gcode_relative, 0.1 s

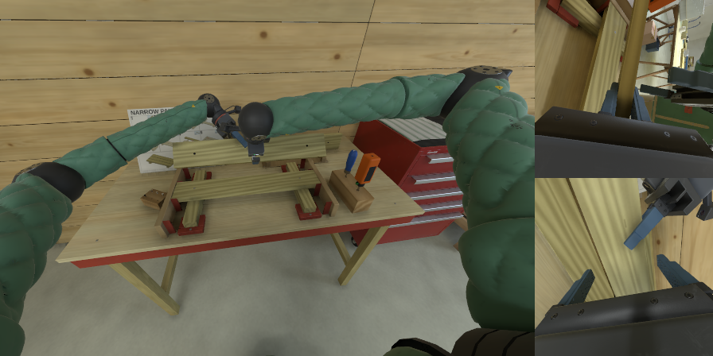R 715 -53 234, 71 -1 -71, 71 -1 71, 110. L 775 -23 206, -57 -60 -57, -71 1 70, 21. Base. Head -9 39. Camera 150 -13 551, 76 -12 -64, -16 -99 0

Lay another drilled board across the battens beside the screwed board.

T1 G91 G1 X-0.2 Y-0.2 Z-0.4 A0.0 B0.1 C0.1 S110.0
T2 G91 G1 X0.0 Y0.0 Z0.0 A0.0 B0.0 C0.0 S0.0
